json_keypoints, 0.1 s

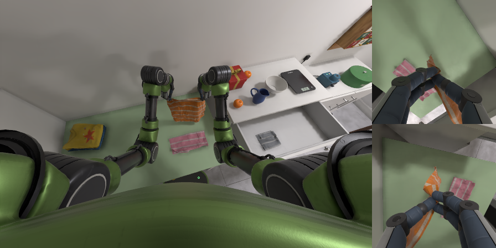R 568 -99 1079, 1 0 -100, -84 -54 -1, 0, tips 0 -6 145, 12 5 147, -12 4 147. L 566 103 1079, 0 0 -100, 85 -52 0, 0, tips 0 5 145, 12 -3 147, -12 -4 147. Base. Head 0 64. Camera 96 0 1683, 43 0 -90, 0 -100 0
{"right": {"points": [567.1, -99.7, 1199.1, 576.4, -94.0, 1079.2, 559.6, -104.9, 1079.0], "thumb": [0.0, -5.7, 145.2], "index": [11.5, 5.1, 146.6], "middle": [-11.5, 4.3, 146.7]}, "left": {"points": [565.2, 103.0, 1199.3, 574.3, 97.8, 1079.4, 557.3, 108.3, 1079.3], "thumb": [0.0, 5.4, 144.8], "index": [11.5, -3.1, 147.1], "middle": [-11.5, -4.2, 146.8]}, "base": [0.0, 0.0, 0.000], "head": [0.002, 1.121]}

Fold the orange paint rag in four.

{"right": {"points": [563.2, -98.6, 1207.4, 571.5, -92.8, 1087.4, 554.4, -104.1, 1087.5], "thumb": [0.0, 13.8, 134.8], "index": [11.5, -10.1, 138.9], "middle": [-11.5, -11.1, 139.0]}, "left": {"points": [561.8, 104.9, 1206.7, 570.3, 99.8, 1086.6, 553.3, 110.3, 1086.7], "thumb": [0.0, -13.2, 134.6], "index": [11.5, 13.1, 138.6], "middle": [-11.5, 11.4, 139.0]}, "base": [0.2, 0.1, 0.000]}
